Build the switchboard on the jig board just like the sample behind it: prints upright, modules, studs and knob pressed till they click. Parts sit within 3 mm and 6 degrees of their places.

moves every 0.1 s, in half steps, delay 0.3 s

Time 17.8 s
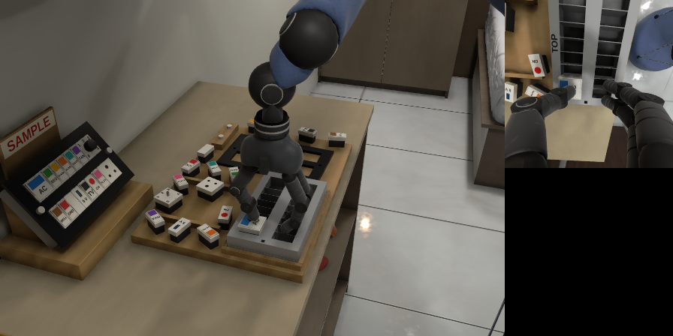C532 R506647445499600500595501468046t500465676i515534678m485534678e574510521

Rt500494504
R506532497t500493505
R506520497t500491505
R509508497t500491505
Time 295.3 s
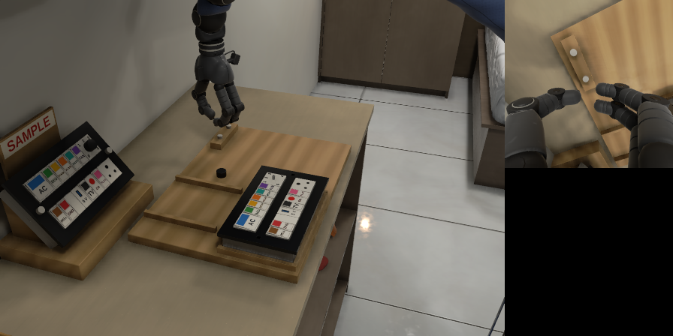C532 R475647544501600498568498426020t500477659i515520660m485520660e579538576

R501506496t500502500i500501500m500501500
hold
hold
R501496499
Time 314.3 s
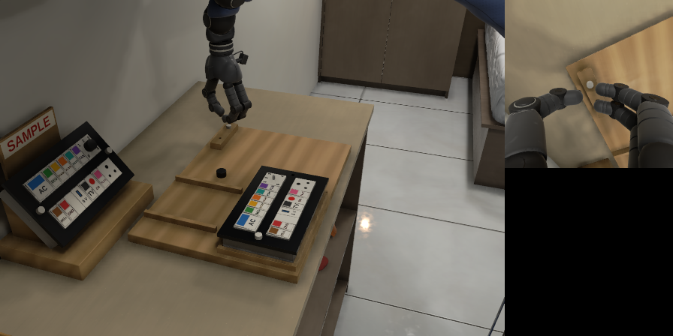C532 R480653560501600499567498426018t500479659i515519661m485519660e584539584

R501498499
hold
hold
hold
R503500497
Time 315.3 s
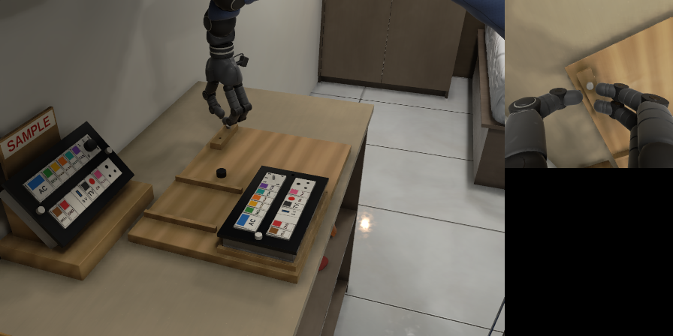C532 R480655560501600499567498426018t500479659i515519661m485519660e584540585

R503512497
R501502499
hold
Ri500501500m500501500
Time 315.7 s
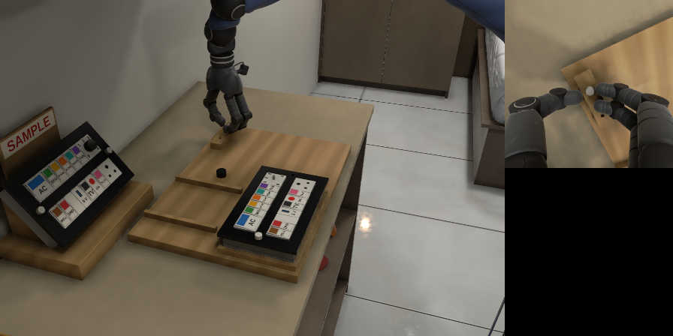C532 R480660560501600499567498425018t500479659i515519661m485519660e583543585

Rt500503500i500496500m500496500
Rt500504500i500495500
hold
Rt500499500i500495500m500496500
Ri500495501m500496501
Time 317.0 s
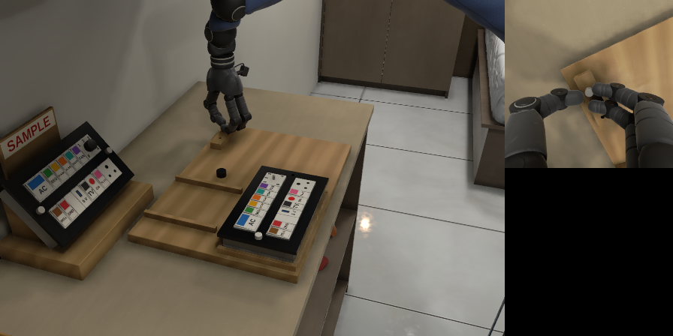C532 R480660560501600499567498426008t500481658i515514659m485508659e583543586

Rt500504498i500494498m500497499
Rt500504499i500494499
hold
Rm500499500
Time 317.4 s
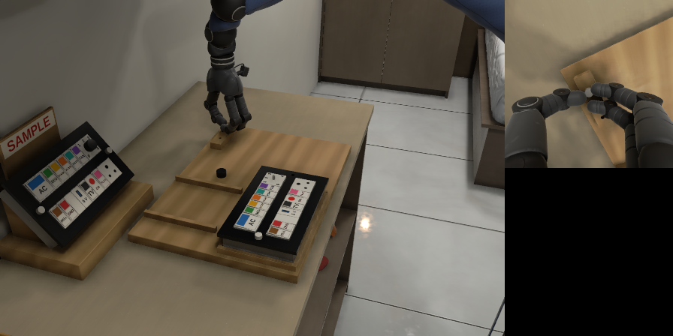C532 R480661560501600499567498425002t500485657i515512659m485507658e583543586

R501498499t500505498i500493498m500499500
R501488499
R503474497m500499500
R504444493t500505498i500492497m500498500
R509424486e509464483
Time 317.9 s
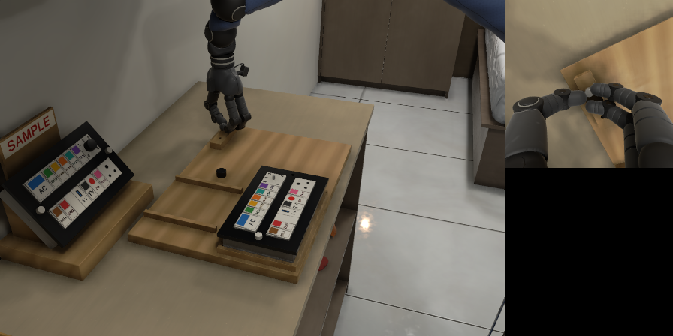C532 R480660560501600499567498425001t500485658i515512660m485505658e583543585

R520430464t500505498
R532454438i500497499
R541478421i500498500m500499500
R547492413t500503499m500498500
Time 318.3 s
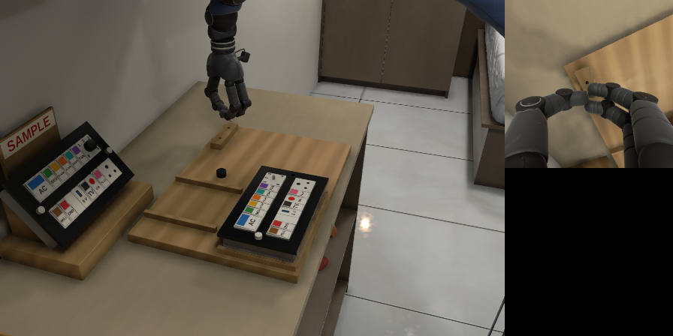C532 R482647556501600499567499426000t500489656i515505658m485504658e587535584

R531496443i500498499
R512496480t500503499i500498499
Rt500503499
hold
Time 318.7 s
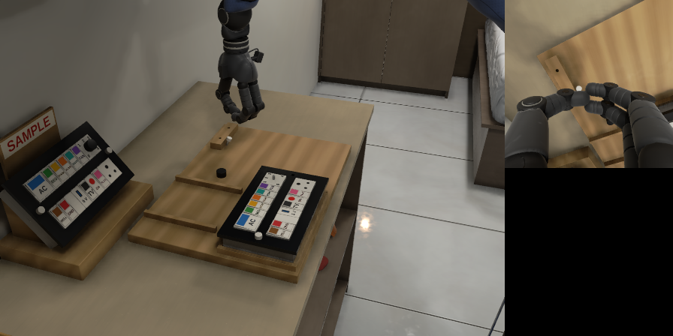C532 R490644541501600500567499426000t500490656i515504658m485504658e589533584

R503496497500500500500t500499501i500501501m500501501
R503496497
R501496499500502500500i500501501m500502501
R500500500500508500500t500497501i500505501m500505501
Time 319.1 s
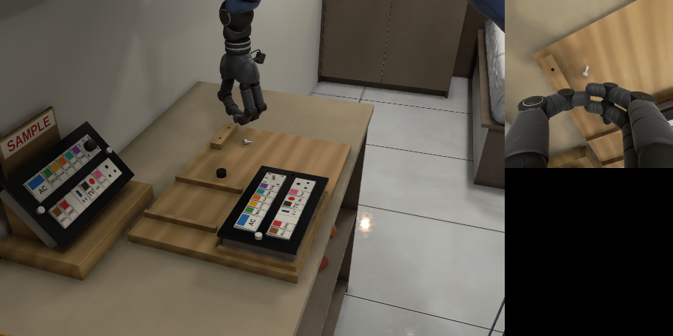C532 R491645541501600499567498425000t500491657i515504658m485504658e589533584

R500500503501520501500t500492501i500511501m500511501
R501500510501546501500t500490501i500514501m500514501
R503500514501570501500m500511500
R501510516503580500500i500506500e495530518
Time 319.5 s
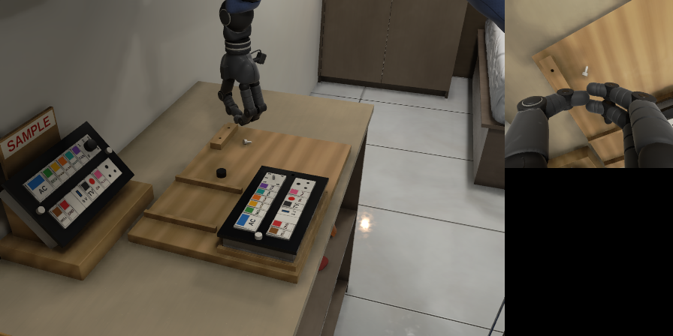C532 R491645541501600499563499422000t500488658i515507660m485507660e589533584

R500522514503576500500e491530514
R501534507500552500500t500499500e491532514
R501540504500528500500
R501532501
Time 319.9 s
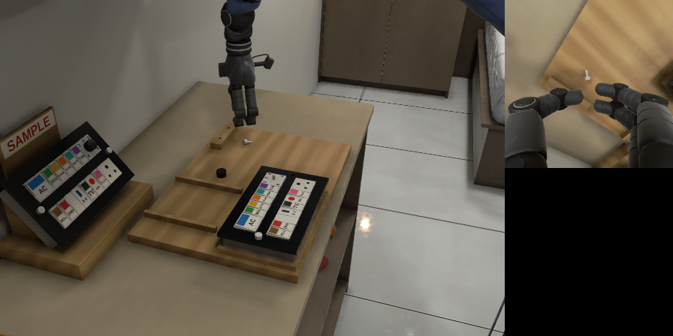C532 R490648545500600500509500400017t500480659i515519660m485519660e589539589

R503520497
R503508497
hold
hold
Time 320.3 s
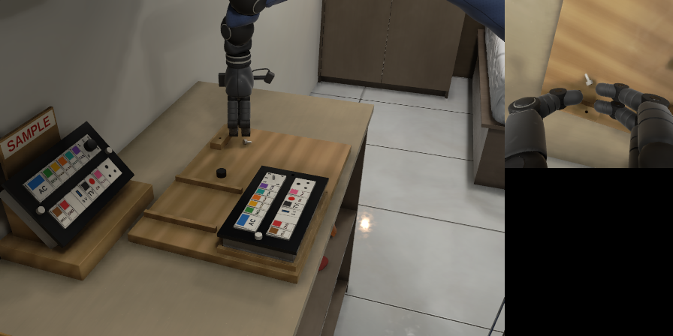C532 R490655546501600500497500400018t500479659i515519660m485520660e587544590

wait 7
R503498497
R504500499
R503502500
R501512499
R500520497
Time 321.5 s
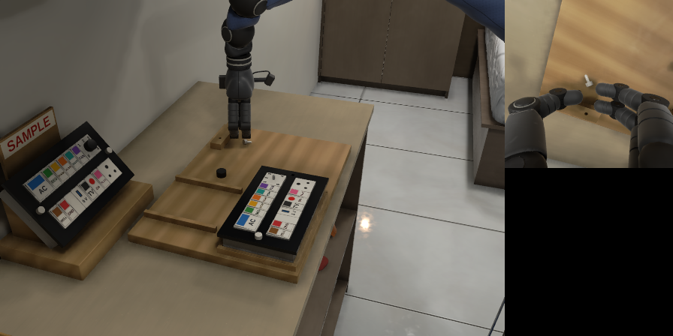C532 R491656546500600500497500400018t500479659i515519660m485520660e587544591

R501526499
R503528497
R503522497
R501512499
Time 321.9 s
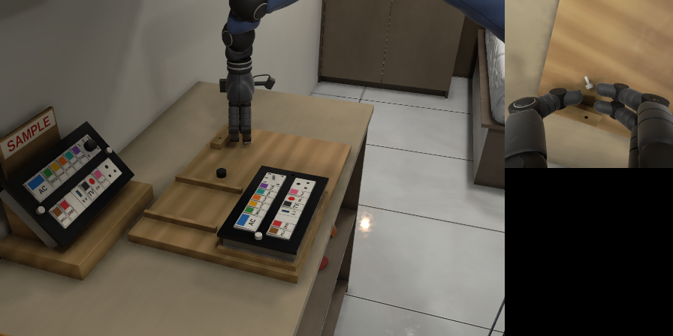C532 R491659546500600500497500400018t500479659i515519660m485520660e587546591

R501504499
hold
hold
Rt500505500i500496500m500496500
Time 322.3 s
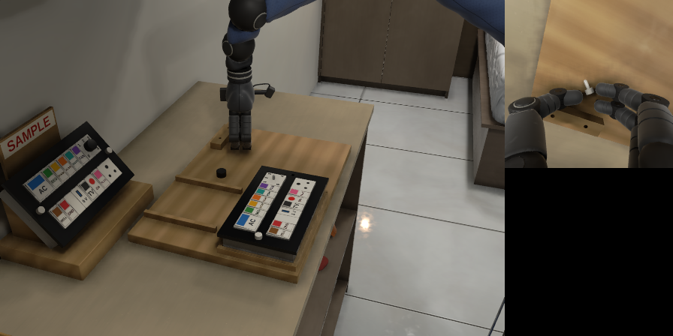C532 R491664546500600500497500400018t500479659i515519660m485520660e586549592

Ri500495500m500495500
Rt500505500i500495500
Rt500504500i500495500m500495500
Rt500503500i500495500m500495500
Rt500499500i500499500m500495500
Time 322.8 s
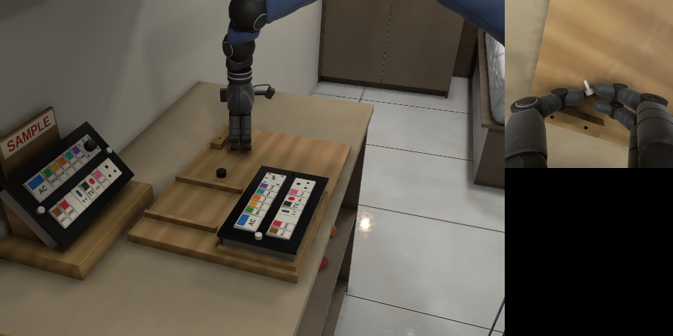C532 R491664546500600500497500400012t500482659i515517660m485517660e586549592

Rm500495500
Ri500501499m500495500
Rt500502499i500497499m500500499
Rt500505498i500496498m500500498
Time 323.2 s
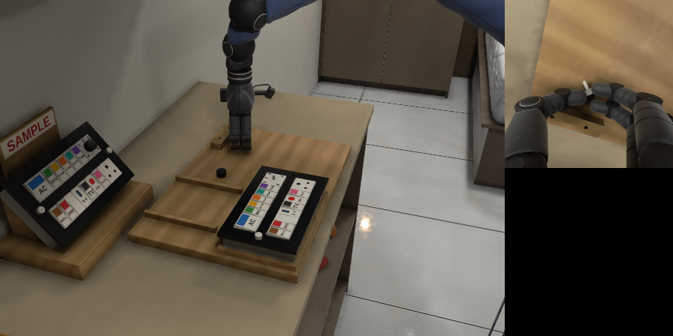C532 R491664546500600500497500400005t500485659i515513661m485511660e586549592

Rm500501499
Ri500496499
Rm500499500
hold
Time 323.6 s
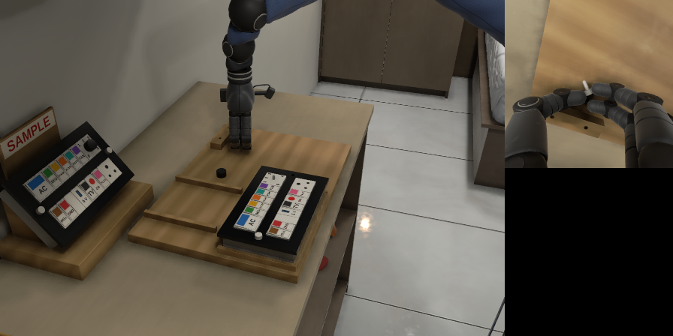C532 R491664546500600500497500400003t500485658i515513660m485509659e586549592

Ri500495498
hold
hold
R500480497500508500500
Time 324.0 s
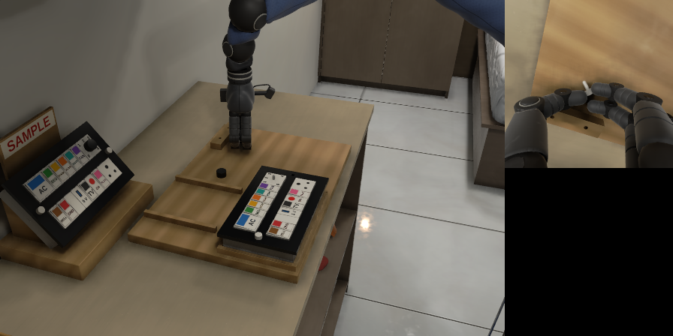C532 R491664546500600500497500400002t500486658i515513660m485508659e586549592

R499460499500518500500
R494446497501540501500e502486493
R489446494501562501500e498472480
R485466495500576500500e491478476
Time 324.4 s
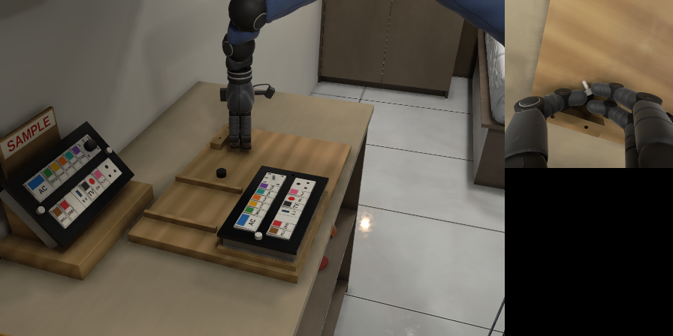C532 R491663546500600500495500400002t500486658i515512660m485508658e586549592

R485488495500582500500e483504486
R482498498500588500500e482522495
R482498498500594500500e479530498
R482496495500598500500e477532497
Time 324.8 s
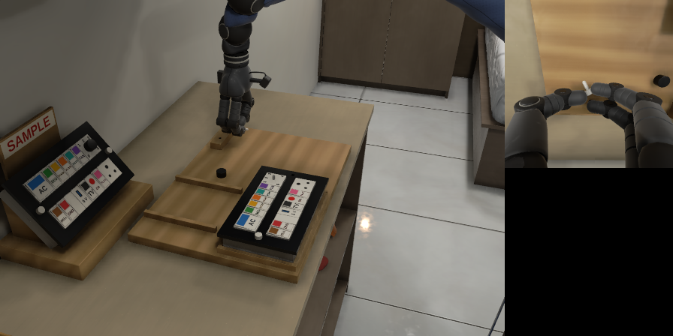C532 R488653545500600500454500411002t500486658i515512660m485508658e586543589

R483496494501600501500e477528494
R480496494501600501500e477530494
R480498494500598500500e477530494
R482498495500594500500e480512486
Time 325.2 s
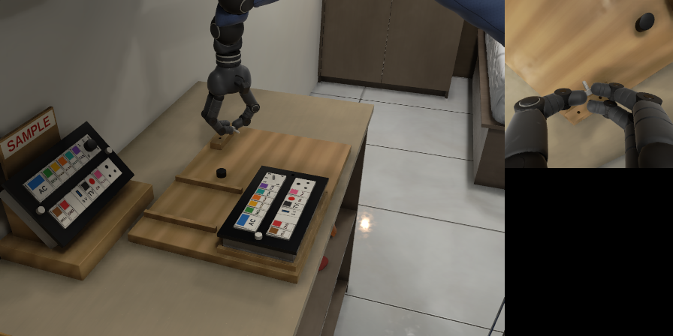C532 R484654545500600499407500463002t500486658i515512660m485508658e583548588

R485498495503588500500e485500481
R487496496501574501500e485518493
R490500496501556501500e484538504
R494512500500536500500e484550510
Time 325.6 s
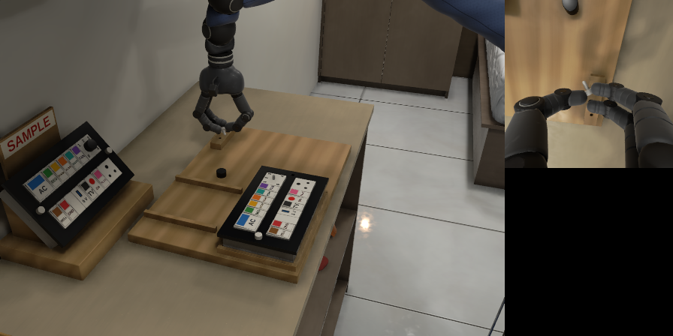C532 R479654545500600499407501536002t500486658i515512660m485508658e579552586

R497522500500516500500e487548510
R500524500e490536507
R501516499500500500500e493526504
R503508497e496516501
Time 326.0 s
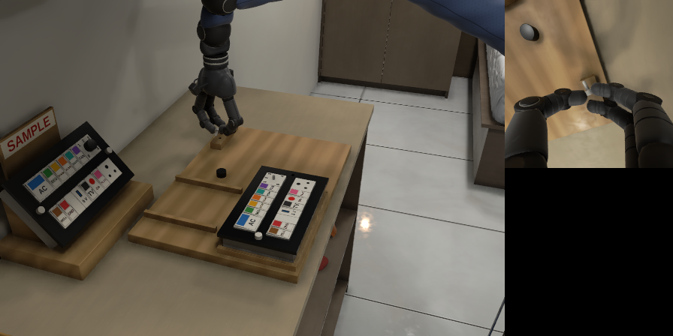C532 R477655544500600500431500573002t500486658i515512660m485508658e576557586

R501502499
hold
hold
Rt500502499i500497499
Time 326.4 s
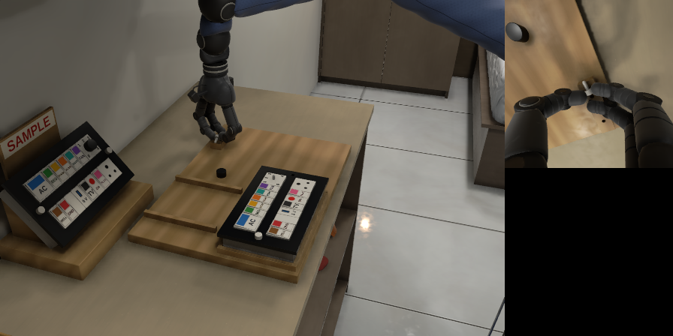C532 R477660545501600500433501574002t500486658i515512660m485508658e575562588

Rt500501500i500499500
Rt500498500i500502500m500502500
Rt500497500i500503500m500503500
Rt500495499i500504499m500505500
Rt500493500i500507500m500510501
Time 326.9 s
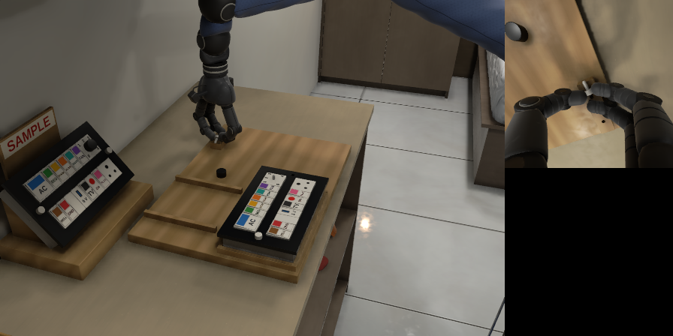C532 R476660545500600500433501574002t500486659i515513661m485508658e575562588

Rt500495500i500506500m500509501
Ri500504500m500507501
hold
hold
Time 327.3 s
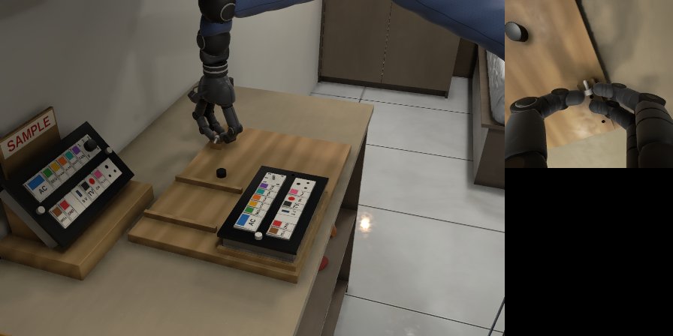C532 R476660545500600500433501574012t500481658i515517660m485513659e575562588

Rm500501500
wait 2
R503494497
R503484497
R501472496e497486491
R501462496e500474489
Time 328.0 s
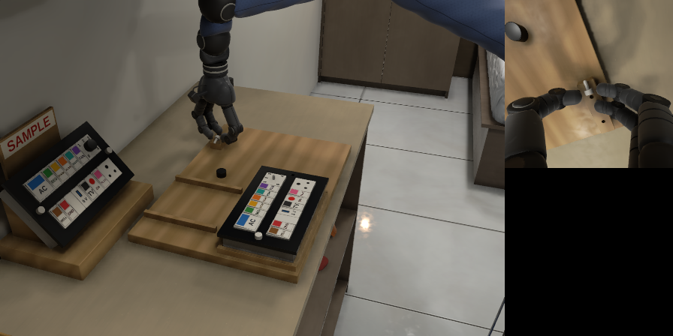C532 R476660545500600500433501574020t500478658i515521660m485520660e575562588

R503458497500502500500e502470487
R504460499e503472489
R503464497e500480489
R501474499e499486490
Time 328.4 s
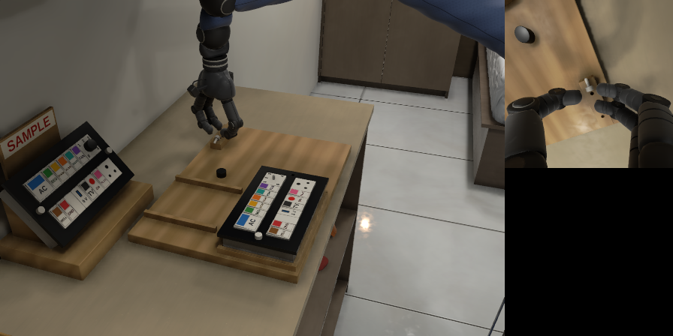C532 R477654544500600500433501574020t500478658i515521660m485520660e576556586

R501488499
R500494497
hold
hold
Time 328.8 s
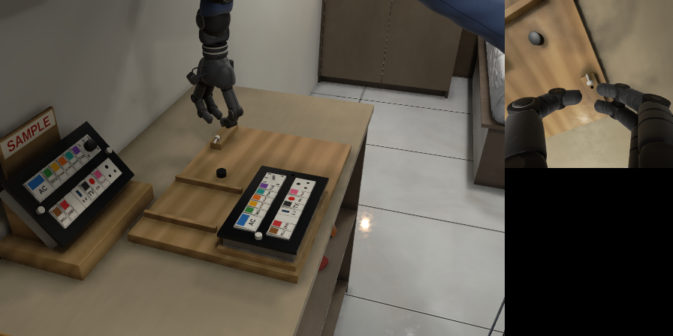C532 R477648544500600499433501575020t500478658i515521660m485520660e577552585

R503496497
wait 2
Rt500500501m500501501
Rt500492508i500508507m500509508
Rt500473518i500529518m500530519
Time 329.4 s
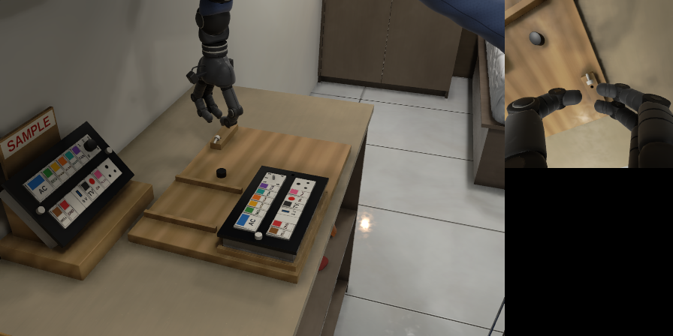C532 R477647544500600499433501574020t500478658i515521660m485520660e577552585

Rt500447519i500547519m500548519
Rt500442510i500555511m500555511
Rt500460502m500538502
Rt500478496i500523497m500523497
Ri500511497m500511497
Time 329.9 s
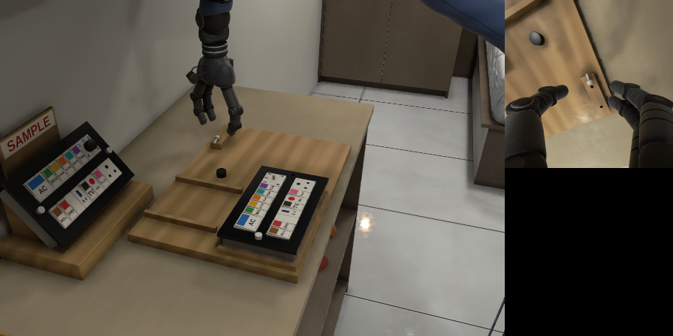C532 R477647544500600499433501574113t500430680i515565681m485566681e577552585

hold
Rt500504500i500497499m500498499
Rt500513500i500488500m500489500
Rt500513500i500488500m500488500
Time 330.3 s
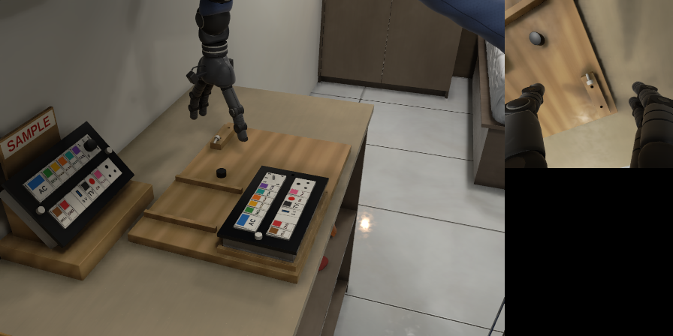C532 R477647544500600499433501574152t500409677i515588678m485589679e577552585

Rt500511500i500489500m500489500
Rt500507500i500489500m500489500
Rt500506500i500489500m500489500
Rt500505500i500489500m500489500
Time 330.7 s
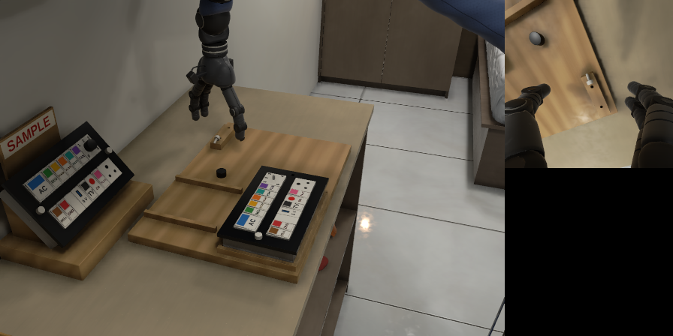C532 R477647544500600499433501574134t500421677i515577678m485578679e577552585

Rt500506500i500489500m500489500
Rt500507500i500489500m500489500
Rt500508500i500489500m500489500
Rt500509500i500488500m500489500
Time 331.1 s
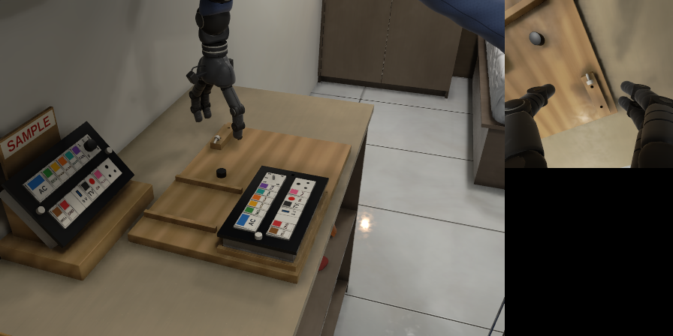C532 R477647544500600499433501574113t500429677i515564678m485565678e577552585

Rt500509500i500488500m500489500
Rt500509500i500488500m500488500
Rt500509500i500488500m500488500
Rt500509500i500488500m500488500
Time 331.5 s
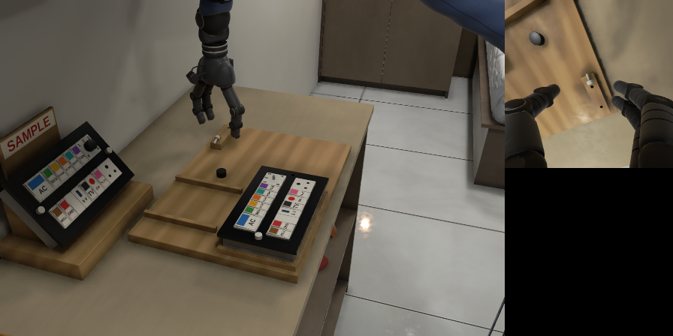C532 R477647544500600499433501574087t500440677i515549678m485550678e577552585

Rt500510500i500488500m500488500
Rt500511500i500487500m500487500
Rt500512500i500487500m500487500
Rt500513500i500493500m500488500
